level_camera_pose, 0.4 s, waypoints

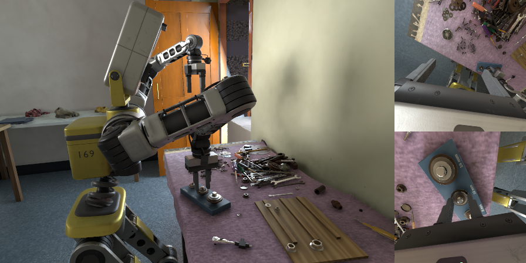R 3 420 811, 0 100 0, -94 0 -34, 33. L -11 100 1111, 0 100 0, 50 0 -87, 110. Base. Camera 472, -1 25 97, 100 4 0
R501605453500600500406500466033 L497525528500600500550500413110 B500500500

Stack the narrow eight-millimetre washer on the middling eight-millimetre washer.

R510595449500600500406500467030
